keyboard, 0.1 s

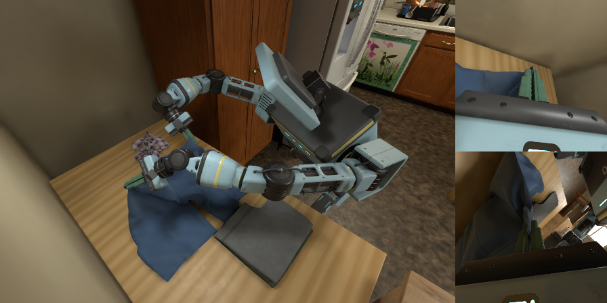R -155 627 717, 59 68 -44, 81 -45 38, 3. L -345 608 481, -90 41 -17, -39 -57 72, 3. Base. Camera 1644, -1 69 72, 100 2 0

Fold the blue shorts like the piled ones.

R> d1 x3 L> d1 x3 B 1 -1 0.0
